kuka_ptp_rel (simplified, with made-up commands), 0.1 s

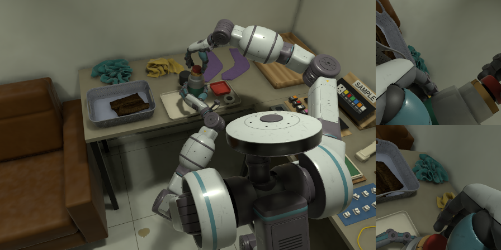R joints 139 34 -87 88 88 -65 21, 858 -21 1037, 0 0 -100, 80 60 0, 53, tips 22 20 153, 30 94 155, 6 94 154. L joints 65 9 -41 110 -48 -70 144, 845 -19 919, 92 -40 0, -40 -92 -2, 78, tips 26 -10 154, 31 -109 155, 6 -109 154. Torso joints 278. Base. Camera -271 370 1890, 65 -20 -73, -28 -96 2

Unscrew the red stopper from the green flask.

R: PTP_REL {A1 1.14, A2 -1.05, A3 -1.27, A4 0.85, A5 -3.92, A6 -3.37, A7 10.61}
R: GRIP(52.6)
R: SET_thumb({thumb_x -0.1, thumb_y 1.1, thumb_z 0.0})
R: SET_index({index_x -1.0, index_y -0.5, index_z 0.0})
L: GRIP(64.0)
